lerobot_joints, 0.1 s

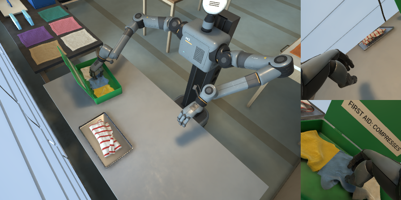R joints 45 77 -62 90 59 -40 44, 658 -430 49, 0 0 -100, 99 -11 0, 22, tips 17 27 123, 25 66 125, 6 66 124, -14 67 121. L joints 20 121 -40 143 31 -32 90, 499 296 182, 20 -1 -98, -98 2 -20, 26, tips 17 -26 123, 25 -68 124, 6 -68 124, -14 -68 121. Torso joints 633. Base. Camera 1020 594 1106, -40 -45 -80, -77 63 3
{"right_j1.pos": 45.0, "right_j2.pos": 77.2, "right_j3.pos": -61.5, "right_j4.pos": 89.6, "right_j5.pos": 59.1, "right_j6.pos": -40.4, "right_j7.pos": 43.7, "right_grip.pos": 23, "right_thumb_x.pos": 17.1, "right_thumb_y.pos": 27.3, "right_thumb_z.pos": 123.3, "right_index_x.pos": 25.3, "right_index_y.pos": 66.1, "right_index_z.pos": 124.8, "right_middle_x.pos": 5.6, "right_middle_y.pos": 66.2, "right_middle_z.pos": 124.3, "right_ring_x.pos": -14.3, "right_ring_y.pos": 66.6, "right_ring_z.pos": 121.2, "left_j1.pos": 19.7, "left_j2.pos": 120.6, "left_j3.pos": -39.8, "left_j4.pos": 142.5, "left_j5.pos": 31.5, "left_j6.pos": -31.6, "left_j7.pos": 89.6, "left_grip.pos": 27, "left_thumb_x.pos": 16.9, "left_thumb_y.pos": -25.6, "left_thumb_z.pos": 123.4, "left_index_x.pos": 25.4, "left_index_y.pos": -67.8, "left_index_z.pos": 124.3, "left_middle_x.pos": 5.6, "left_middle_y.pos": -68.0, "left_middle_z.pos": 124.2, "left_ring_x.pos": -14.5, "left_ring_y.pos": -68.1, "left_ring_z.pos": 121.1, "t1.pos": 632.9, "forward.pos": 0.0, "left.pos": 0.0, "turn_left.pos": 0.0}

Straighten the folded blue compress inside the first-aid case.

{"right_j1.pos": 44.6, "right_j2.pos": 76.7, "right_j3.pos": -61.6, "right_j4.pos": 89.1, "right_j5.pos": 58.5, "right_j6.pos": -39.9, "right_j7.pos": 43.9, "right_grip.pos": 23, "right_thumb_x.pos": 17.2, "right_thumb_y.pos": 27.3, "right_thumb_z.pos": 123.3, "right_index_x.pos": 25.1, "right_index_y.pos": 66.1, "right_index_z.pos": 124.8, "right_middle_x.pos": 5.6, "right_middle_y.pos": 66.9, "right_middle_z.pos": 124.4, "right_ring_x.pos": -14.8, "right_ring_y.pos": 66.8, "right_ring_z.pos": 121.2, "left_j1.pos": 19.7, "left_j2.pos": 120.6, "left_j3.pos": -39.8, "left_j4.pos": 142.5, "left_j5.pos": 31.5, "left_j6.pos": -31.6, "left_j7.pos": 89.6, "left_grip.pos": 27, "left_thumb_x.pos": 16.9, "left_thumb_y.pos": -25.7, "left_thumb_z.pos": 123.4, "left_index_x.pos": 25.7, "left_index_y.pos": -68.5, "left_index_z.pos": 124.3, "left_middle_x.pos": 5.6, "left_middle_y.pos": -68.6, "left_middle_z.pos": 124.3, "left_ring_x.pos": -14.0, "left_ring_y.pos": -67.9, "left_ring_z.pos": 121.3, "t1.pos": 632.9, "forward.pos": 0.0, "left.pos": 0.0, "turn_left.pos": 0.0}
